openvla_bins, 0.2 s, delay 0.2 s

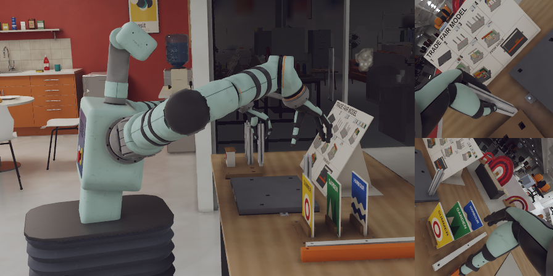R 255 7 1322, 3 98 20, 88 -12 46, 81, tips 13 -10 103, 18 89 104, 3 90 105. L 199 -5 1982, 3 98 20, -100 4 -2, 15, tips 13 -25 105, 17 -53 106, 3 -53 105. Base. Camera 1413, -3 -98 -20

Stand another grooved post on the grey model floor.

128 128 128 128 128 128 255 128 128 128 128 128 128 128 128 128 143 137 94 128 128 128 2 128 128 128 128 128 128 128 128 128 128 128 128
